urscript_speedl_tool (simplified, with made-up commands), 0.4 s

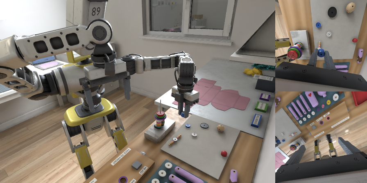R -100 263 463, 0 100 0, -85 0 -53, 110. L 181 446 643, 0 100 0, 57 -1 -82, 22. Base. Camera 1369, -3 45 89, 100 6 0

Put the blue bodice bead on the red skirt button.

right: speedl(in_tool([0.000, 0.000, 0.000, 0.00, 0.00, 0.00]), a=5)
right: rq_move(0)
left: speedl(in_tool([-0.074, -0.156, -0.151, 0.00, 0.00, 0.00]), a=5)
left: rq_move(255)
set_base([0.000, 0.000, 0.000])
